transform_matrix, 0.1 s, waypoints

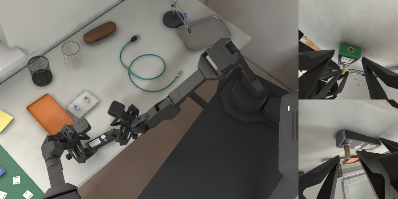R 403 -44 48, 70 23 -68, -30 95 0, 36. L 431 35 21, -27 -65 -71, 93 -37 -1, 58. Camera -145 539 1461, 30 -46 -84, -82 -57 2
right matrix: -0.648 -0.305 0.698 0.403 -0.204 0.952 0.227 -0.044 -0.734 0.005 -0.679 0.048; gripper: 0.036
left matrix: 0.260 0.927 -0.269 0.431 0.666 -0.374 -0.646 0.035 -0.699 -0.012 -0.715 0.021; gripper: 0.058

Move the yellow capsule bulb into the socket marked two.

right matrix: -0.643 -0.302 0.703 0.398 -0.201 0.953 0.226 -0.045 -0.739 0.004 -0.674 0.075
left matrix: 0.264 0.927 -0.267 0.432 0.669 -0.375 -0.642 0.037 -0.695 -0.009 -0.719 0.029
